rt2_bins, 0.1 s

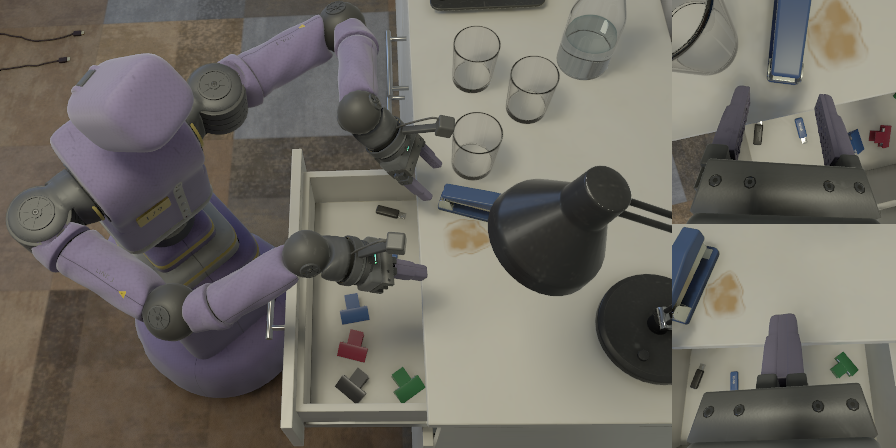R 503 200 255, 54 67 -52, 78 -63 0, 0. L 388 340 218, 54 32 -78, 51 -86 0, 52. Camera 769 -104 1218, -38 25 -89, 66 75 -7

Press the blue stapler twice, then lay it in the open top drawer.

0 128 128 128 128 128 128 254 133 130 122 128 128 128 60
